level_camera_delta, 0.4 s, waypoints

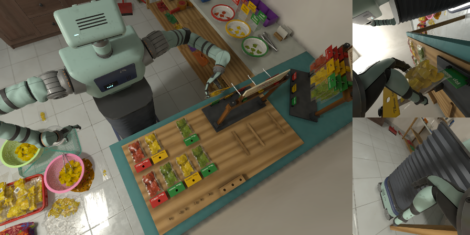R -596 1053 344, 0 100 -1, 49 1 87, 81, tips 13 -10 103, 18 89 104, 3 90 105. L 251 831 520, 31 52 -79, 92 4 39, 76, tips 13 5 104, 18 -85 105, 4 -81 105. Base. Camera 1749, 4 91 41, 100 -4 0

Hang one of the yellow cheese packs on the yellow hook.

R500500500 L624478530465485477485t500492502i500505501m500502500 B500500500
